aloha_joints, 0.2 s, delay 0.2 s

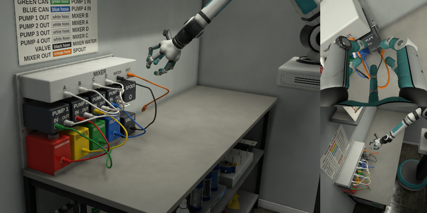R joints -29 29 108 -85 21 -80, 684 251 336, 71 -1 -71, -70 -11 -70, 56, tips 0 -35 147, 34 -11 147, 21 29 147, -21 29 147, -35 -11 147. Torso joints 878. Base. Camera -110 1666 641, 45 -84 -29, -88 -48 3
[-0.512, 0.509, 1.882, -1.478, 0.361, -1.401, 0.35, 0.000, -0.035, 0.147, 0.034, -0.011, 0.147, 0.021, 0.029, 0.147, -0.021, 0.029, 0.147, -0.035, -0.011, 0.147, 0.878, 0.000, 0.000, 0.000]

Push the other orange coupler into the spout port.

[-0.328, 0.544, 1.944, -1.279, 0.014, -1.302, 0.35, 0.000, -0.036, 0.147, 0.035, -0.011, 0.147, 0.021, 0.029, 0.147, -0.021, 0.029, 0.147, -0.035, -0.011, 0.147, 0.878, 0.000, 0.000, 0.000]
